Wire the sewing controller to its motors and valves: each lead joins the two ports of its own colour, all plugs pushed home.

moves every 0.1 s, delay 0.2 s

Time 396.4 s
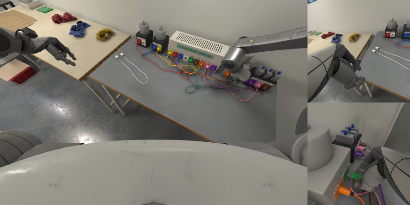C562 R632629367523590538585500447006t516533634i518562635m507548568r489547560e629527309 L401584354533594509526500404011t515469635i517430636m507453581r489457572e350512251 E500562

R501499500t504514496
R502502500t504514496
R502503499t504514496
R502502499t504515496
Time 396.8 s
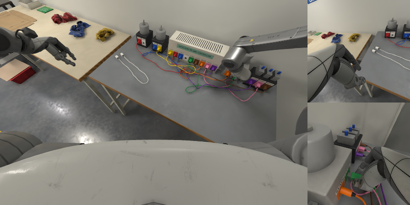C562 R632629368523590538585500447006t516533634i518562635m507548568r489547560e629527309 L401584354533594509526500404011t515469635i517430636m507453581r489457572e350512251 E500562

Rt504515496
R501499500t504515496
R501498501t504515496
Rt504515496
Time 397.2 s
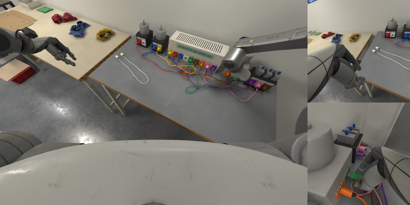C562 R633630368523590538585500447006t516533634i518561635m507548568r489547560e629527309 L401584354533594509526500404011t515469635i517430636m507453581r489457572e350512251 E500562

Rt505518495i503481492
Rt505522493i503478490
Rt505525491i504475488
Rt506527490i503471485
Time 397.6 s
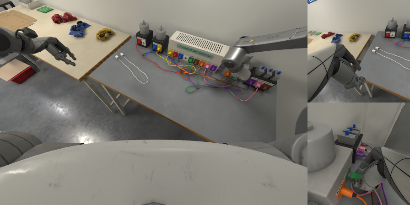C562 R633630368523590538585500447006t516533634i518561635m507548568r489547560e629527309 L401584354533594509526500404011t515469635i517430636m507453581r489457572e350512252 E500562

Rt506528489i498468482
Rt506525491i502473486
Rt507533486i506469483
R501500499t507529489i505473486m500501499
